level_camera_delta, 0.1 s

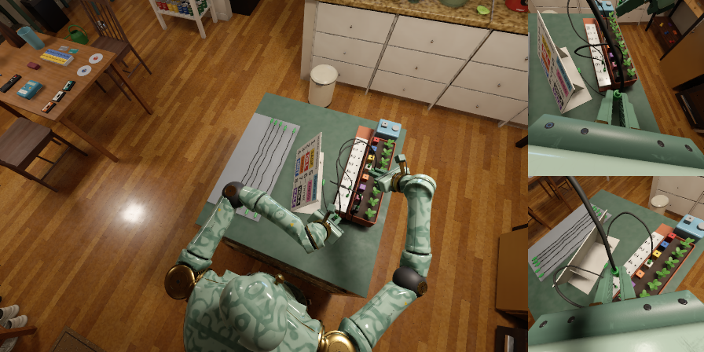R 353 899 418, -34 70 63, 88 -1 48, 13. L 184 898 238, 53 71 47, 66 0 -75, 13. Base. Camera 2093, -8 90 42, 100 9 0

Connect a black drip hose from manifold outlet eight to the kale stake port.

R498499500500500500488 L498499500500500500487 B505471496
